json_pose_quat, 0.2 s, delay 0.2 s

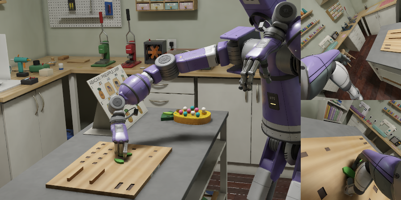R 556 -337 871, 0 0 -100, 49 87 1, 19, tips 17 23 106, 17 70 107, 6 43 74, -10 40 66. L 427 234 1252, 0 1 -100, -100 0 0, 96, tips 15 12 123, 21 -106 124, 4 -106 125, -13 -107 122. Base. Camera 1466 1119 1569, -57 -78 -26, -80 60 -4
{"right": {"position": [0.556, -0.337, 0.871], "rotation": [0.002, 0.255, 0.967, 0.003], "gripper": 0.019, "thumb": [0.017, 0.023, 0.106], "index": [0.017, 0.070, 0.107], "middle": [0.006, 0.043, 0.074], "ring": [-0.010, 0.040, 0.066]}, "left": {"position": [0.427, 0.234, 1.252], "rotation": [0.003, -0.707, 0.707, 0.000], "gripper": 0.096, "thumb": [0.015, 0.012, 0.123], "index": [0.021, -0.106, 0.124], "middle": [0.004, -0.106, 0.125], "ring": [-0.013, -0.107, 0.122]}, "base": [0.000, 0.000, 0.000]}

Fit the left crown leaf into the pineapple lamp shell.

{"right": {"position": [0.555, -0.337, 0.869], "rotation": [0.002, 0.255, 0.967, 0.002], "gripper": 0.012, "thumb": [0.018, 0.028, 0.106], "index": [0.018, 0.066, 0.108]}, "left": {"position": [0.426, 0.234, 1.252]}}
